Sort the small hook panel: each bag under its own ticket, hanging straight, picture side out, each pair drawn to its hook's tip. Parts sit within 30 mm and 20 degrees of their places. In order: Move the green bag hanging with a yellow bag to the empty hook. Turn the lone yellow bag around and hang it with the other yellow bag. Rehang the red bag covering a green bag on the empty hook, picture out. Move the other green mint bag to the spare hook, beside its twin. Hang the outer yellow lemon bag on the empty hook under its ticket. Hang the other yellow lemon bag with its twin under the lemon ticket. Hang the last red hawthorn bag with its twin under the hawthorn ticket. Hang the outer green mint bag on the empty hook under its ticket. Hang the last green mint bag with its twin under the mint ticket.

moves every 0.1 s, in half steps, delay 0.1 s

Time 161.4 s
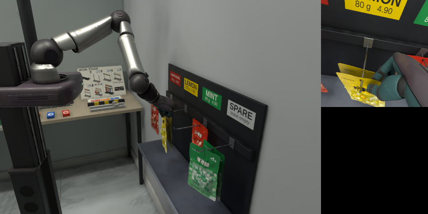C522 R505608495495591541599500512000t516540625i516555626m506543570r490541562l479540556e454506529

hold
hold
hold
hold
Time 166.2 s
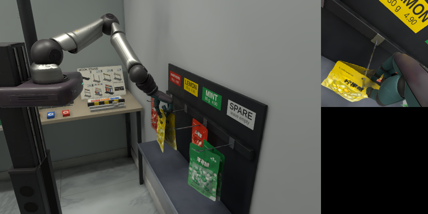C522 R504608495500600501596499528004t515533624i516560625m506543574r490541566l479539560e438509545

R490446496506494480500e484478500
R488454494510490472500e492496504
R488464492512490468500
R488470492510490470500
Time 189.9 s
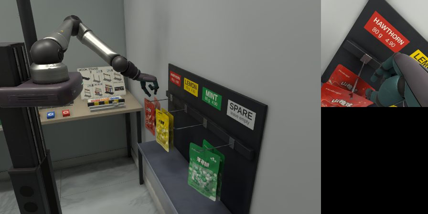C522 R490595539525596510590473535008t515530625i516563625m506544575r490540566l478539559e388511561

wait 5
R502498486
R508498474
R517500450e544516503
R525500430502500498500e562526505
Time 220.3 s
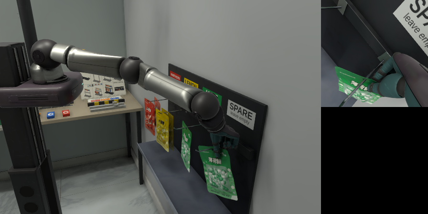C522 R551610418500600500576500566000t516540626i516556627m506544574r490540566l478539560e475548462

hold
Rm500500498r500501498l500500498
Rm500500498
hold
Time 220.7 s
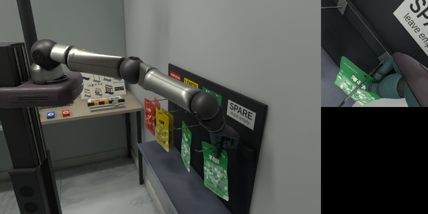C522 R551610418500600500576500566000t519540626i516555626m506544571r490541563l479539557e475548462

Rr500500499
hold
hold
hold
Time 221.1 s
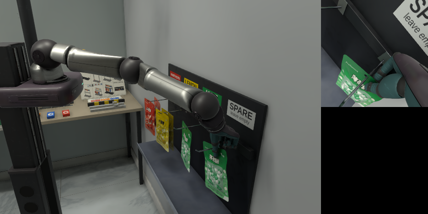C522 R551610418500600500576500566000t521539626i516554626m506544570r490541562l479539557e475548462

hold
hold
hold
hold
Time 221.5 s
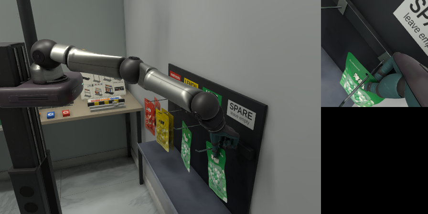C522 R551610418500600500576500566000t522539626i516554626m506544570r490541562l479539557e475548462

hold
R492496498500504500500e500510504
R484496496500508500500e502506516
R474496492500514500500e502506532
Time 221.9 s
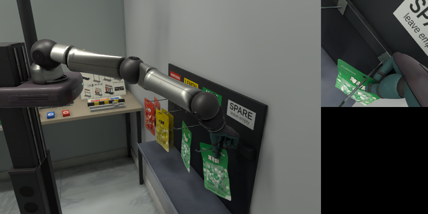C522 R551610417500600500576500565000t519538627i517553626m506544570r490541562l479539557e475549463

R466494489500520500500e503504542
R460492487500526500500
R456494485500528500500
R454494485500528500500
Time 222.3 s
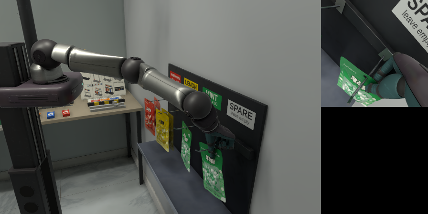C522 R547610416500600500582500558000t519538627i517553626m506544570r490541562l479539557e475549468

R454494485500528500500
R456492485500526500500
R458492485500526500500
R456486485
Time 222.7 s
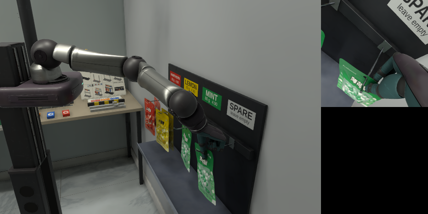C522 R540609413500600500590500544000t519538627i517553626m506544570r490541562l479539557e476549475

R456482485500512500500
R454476485
R454476487e500498506
R448476495
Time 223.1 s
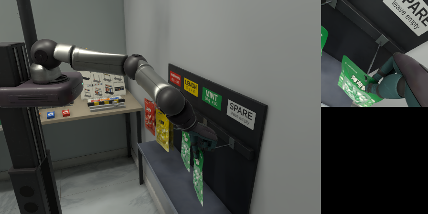C522 R532606411501600500593499536000t519538627i517553626m506544570r490541562l479539557e476547479

R440478509500500502500
R433480535
R429482563
R433488593e486504602
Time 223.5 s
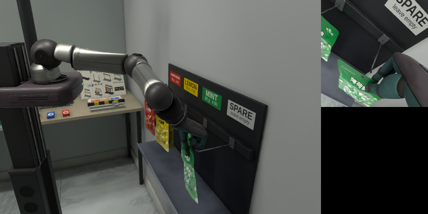C522 R524604411500600500593500536000t519538627i517553626m506544570r490541562l479539557e476547482

R440494611e476510620
R446496621e468512625
R450498619
R456496607
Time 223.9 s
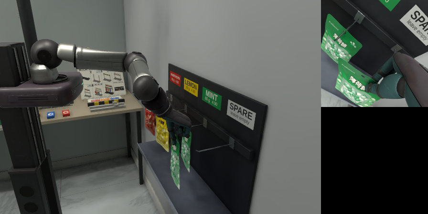C522 R514602430500600500593500536000t519538627i517553626m506544570r490541562l479539557e471548504

R463494589
R473494564
R483494544e479500544
R488496524
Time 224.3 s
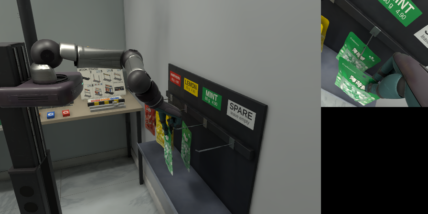C522 R508602444500600500593500536000t519538627i517553626m506544570r490541562l479539557e466547517

hold
hold
hold
hold
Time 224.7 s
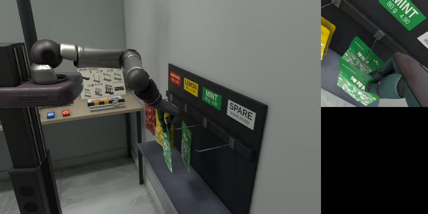C522 R507601446500600500593500536000t519538627i517553626m506544570r490541562l479539557e465548518

hold
hold
R500500496
hold
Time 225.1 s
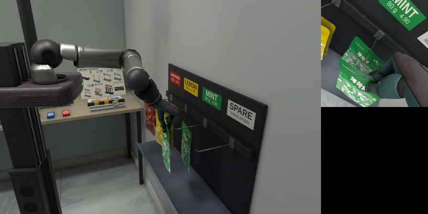C522 R507601446500600500593500536000t519538627i517553626m506544570r490541562l479539557e465548518

hold
hold
hold
hold
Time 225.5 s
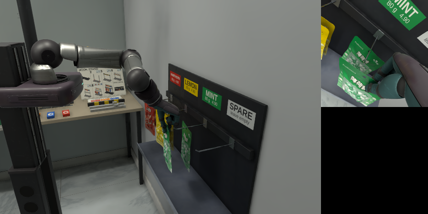C522 R508602446500600500593500536000t519538627i517553626m506544570r490541562l479539557e466548518

hold
hold
hold
hold
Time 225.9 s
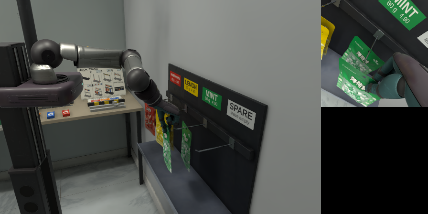C522 R508602446500600500593500536000t519538627i517553626m506544570r490541562l479539557e466548518

hold
hold
R506502506
R514506512
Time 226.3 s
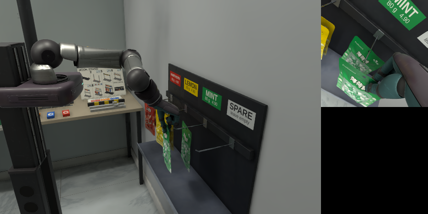C522 R508602446500600500593500536000t519538627i517553626m506544570r490541562l479539557e466548518

R526510524
R534514527
R534514525
R530514520
